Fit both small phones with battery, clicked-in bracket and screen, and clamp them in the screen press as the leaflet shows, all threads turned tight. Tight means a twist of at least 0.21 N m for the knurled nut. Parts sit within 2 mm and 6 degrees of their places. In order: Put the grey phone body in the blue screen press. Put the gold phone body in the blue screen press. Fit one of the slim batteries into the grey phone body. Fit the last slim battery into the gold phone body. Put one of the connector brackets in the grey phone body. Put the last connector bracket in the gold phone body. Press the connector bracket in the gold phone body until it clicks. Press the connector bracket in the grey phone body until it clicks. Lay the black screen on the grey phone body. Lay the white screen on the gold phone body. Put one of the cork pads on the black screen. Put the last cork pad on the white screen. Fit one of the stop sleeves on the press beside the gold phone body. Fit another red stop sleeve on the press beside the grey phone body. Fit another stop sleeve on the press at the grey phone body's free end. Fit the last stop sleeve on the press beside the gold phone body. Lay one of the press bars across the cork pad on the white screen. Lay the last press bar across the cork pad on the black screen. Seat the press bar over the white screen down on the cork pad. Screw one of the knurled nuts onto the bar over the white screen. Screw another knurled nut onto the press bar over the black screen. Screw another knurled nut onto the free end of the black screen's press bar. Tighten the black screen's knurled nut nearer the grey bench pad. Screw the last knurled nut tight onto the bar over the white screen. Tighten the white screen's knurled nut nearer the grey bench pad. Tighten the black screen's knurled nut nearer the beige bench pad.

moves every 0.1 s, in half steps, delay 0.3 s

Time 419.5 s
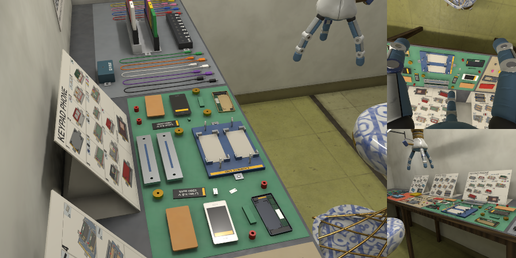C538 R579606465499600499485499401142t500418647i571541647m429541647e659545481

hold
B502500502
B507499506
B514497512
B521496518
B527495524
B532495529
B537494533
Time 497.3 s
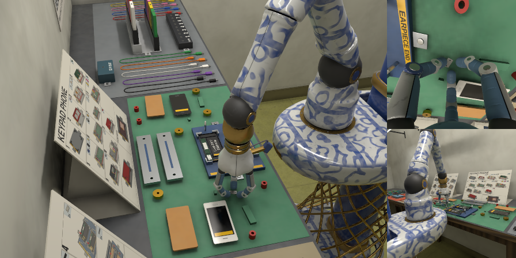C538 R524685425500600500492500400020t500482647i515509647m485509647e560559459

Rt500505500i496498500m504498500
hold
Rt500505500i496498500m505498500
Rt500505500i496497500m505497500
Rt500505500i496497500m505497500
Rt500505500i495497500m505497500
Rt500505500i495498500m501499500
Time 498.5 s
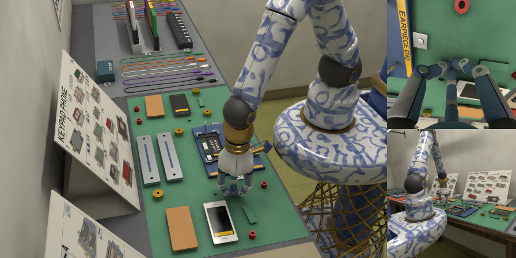C538 R524685425500600500493500400002t500491647i507504648m492505647e560559459

hold
Rt500502498i497498498m502497498
Rt500498499i502501499m498499499
Rt500493500i506504500m493502500
Rt500491500i508505500m491504500
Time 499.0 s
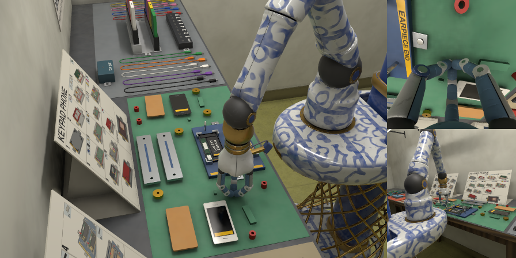C538 R524685425500600500493500400002t500491647i508504647m493506647e560559459

Ri506504501m493504501
hold
Rt500499500
hold
R500498500
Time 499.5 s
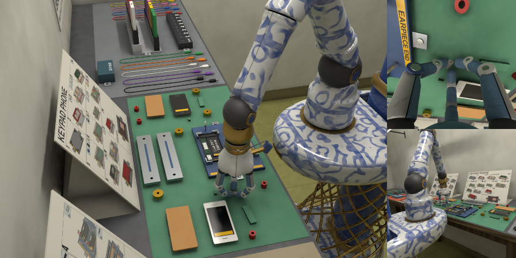C538 R524685425500600500493500400018t500482647i515509646m485509646e560559459

R500496500
R500492500
R500486500
R500482500
R501482502
R498484501
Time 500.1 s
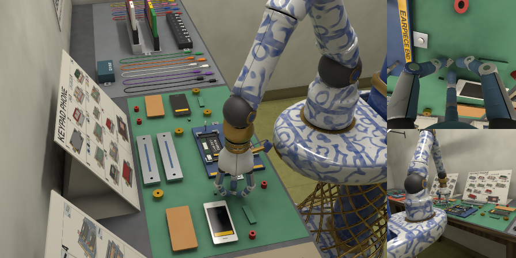C538 R524684425500600500493500400020t500482647i515509647m485509647e561558459

R498488501
R500494500
hold
hold
hold
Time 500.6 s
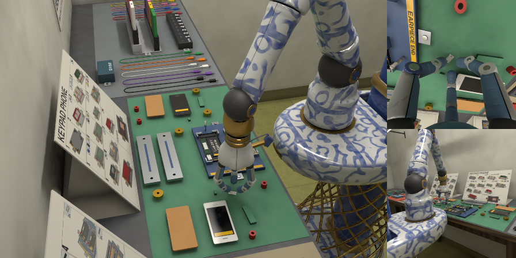C538 R524680425500600500493500400020t500482647i515509647m485509647e563556461

R499508498500518500500
R496516498500532500500
R496520498500522500500
R500518500
R500514500
R500512500
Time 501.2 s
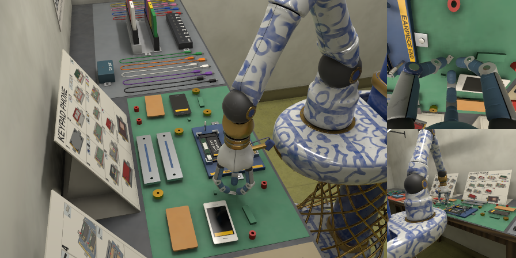C538 R523682424500600500479500402020t500482647i515509647m485509647e562558459

hold
hold
hold
hold
R498498501
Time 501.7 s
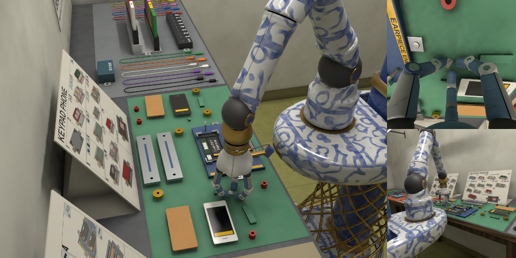C538 R523685424500600500477500403020t500482647i515509647m485509647e560559458

hold
R500502500
R500502500
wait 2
Rt500505500i496497500m504497500
hold
Rt500505500i496497500m504497500
Rt500505500i495497500m505497500
Rt500505500i495498500
Rt500505500i495497500m505498500
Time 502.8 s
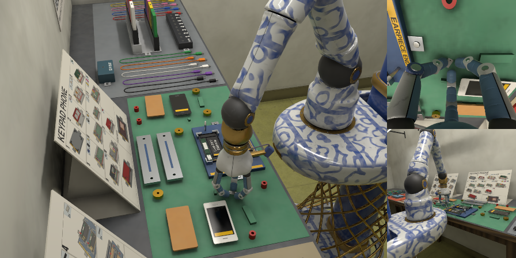C538 R523685424500600500477500403012t500486647i512507647m488507647e560559458

Rt500505500i499500500m501500500
Rt500502499i497498498m503499498
Rt500503498i495497497m505497497
hold
Rt500503498
